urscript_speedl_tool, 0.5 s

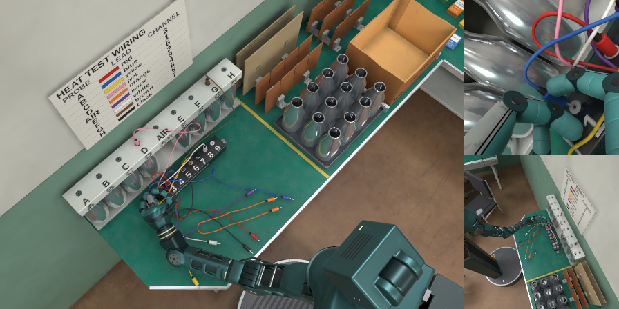R -273 1421 468, -41 28 87, 25 95 -19, 22, tips 0 30 106, 13 8 136, -11 6 136. Base. Camera 1505, 1 92 39, 100 -1 0

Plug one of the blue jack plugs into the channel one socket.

speedl(in_tool([-0.002, 0.017, 0.002, 0.00, 0.00, 0.00]), a=5)
rq_move(243)
set_thumb([0.000, 0.000, 0.000])
set_index([0.000, 0.000, 0.000])
set_middle([0.000, 0.000, 0.000])
set_base([0.000, 0.000, 0.000])
